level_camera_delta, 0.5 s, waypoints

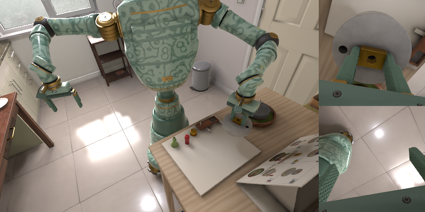R -494 484 604, 0 100 0, -99 0 -13, 110. L 286 581 525, 0 100 0, -67 0 74, 37. Base. Camera 738, -7 66 75, 99 11 0

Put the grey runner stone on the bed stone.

R500500501500499500500 L580481574500574501490 B500500500
